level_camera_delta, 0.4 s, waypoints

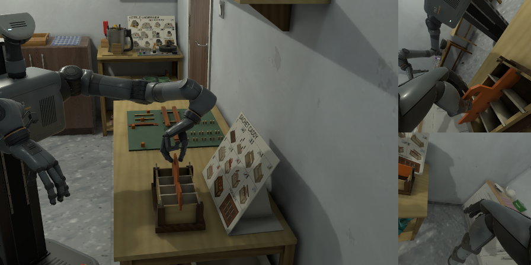R -386 606 996, 0 100 0, 87 0 -49, 96, tips 17 -13 122, 29 106 123, 6 107 125, -18 107 121. L -65 686 1339, 7 91 -41, 99 0 16, 16, tips 17 -30 124, 25 -63 125, 6 -63 125, -13 -40 67. Base. Camera 879, 1 40 92, 100 -2 0

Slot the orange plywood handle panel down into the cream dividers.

R501500499 L500500501500500500489t500495500i499506500m500506500r500500500 B500500500
